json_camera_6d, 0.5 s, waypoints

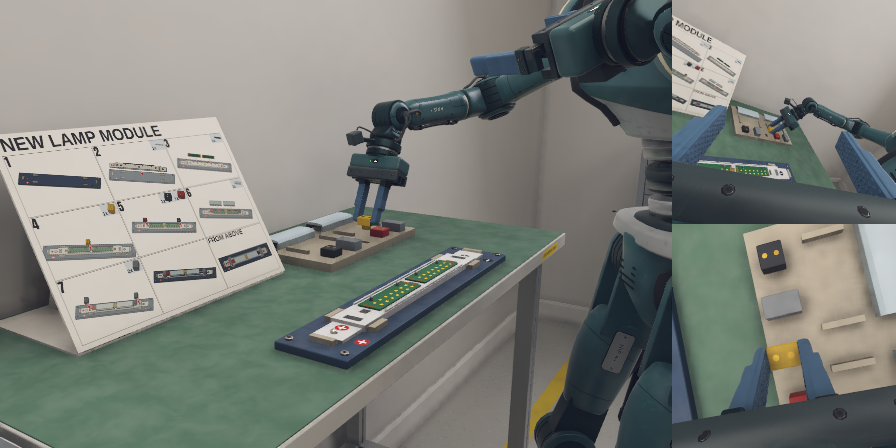R 60 -14 1296, -24 96 -14, -83 -13 54, 29. L 205 -199 737, -50 -13 86, 79 -48 38, 110. Base. Camera 1197, 0 -97 -23
{"right": {"position": [0.060, -0.014, 1.296], "rotation": [-0.499, -0.242, -0.832, -0.834, -0.130, 0.537], "gripper": 0.029}, "left": {"position": [0.205, -0.199, 0.737], "rotation": [-0.360, -0.870, -0.338, 0.791, -0.477, 0.384], "gripper": 0.110}, "base": [0.000, 0.000, 0.000]}

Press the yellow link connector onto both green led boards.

{"right": {"position": [0.092, -0.006, 1.192], "rotation": [-0.492, -0.239, -0.837, -0.839, -0.129, 0.529], "gripper": 0.000}, "left": {"position": [0.205, -0.199, 0.737], "rotation": [-0.360, -0.869, -0.338, 0.791, -0.477, 0.384], "gripper": 0.110}, "base": [0.000, 0.000, 0.000]}
